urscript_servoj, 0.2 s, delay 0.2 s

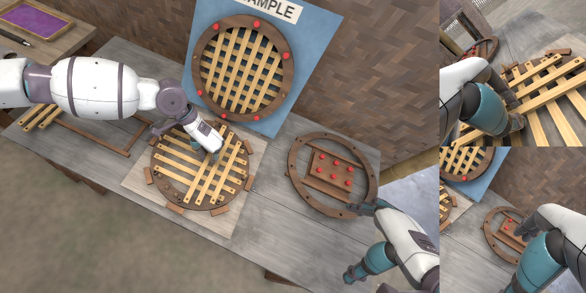R joints 139 85 -69 133 86 -89 48, 554 -359 277, 0 0 -100, 100 0 0, 119, tips 21 -14 152, 30 130 154, 6 130 155. L joints 137 42 -107 103 125 -45 -46, 706 19 49, 0 -9 -100, -1 100 -9, 0, tips 29 -46 154, 31 -78 157, 7 -50 81. Torso joints 278. Base. Camera 386 -57 729, 48 7 -87, 37 -92 13
servoj([2.4234, 1.4755, -1.2121, 2.3194, 1.4975, -1.5496, 0.8380]) # right
rq_move(0) # right
set_thumb([0.021, -0.014, 0.152]) # right
set_index([0.030, 0.130, 0.154]) # right
set_middle([0.006, 0.130, 0.155]) # right
servoj([2.3915, 0.7346, -1.8741, 1.7952, 2.1806, -0.7768, -0.7948]) # left
rq_move(255) # left
set_thumb([0.029, -0.046, 0.154]) # left
set_index([0.031, -0.078, 0.157]) # left
set_middle([0.007, -0.050, 0.081]) # left
set_torso([0.278])
set_base([0.000, 0.000, 0.0000])

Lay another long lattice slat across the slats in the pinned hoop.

rq_move(236) # left
set_thumb([0.034, -0.036, 0.154]) # left
set_index([0.028, -0.084, 0.157]) # left
set_base([0.000, 0.000, -0.0001])
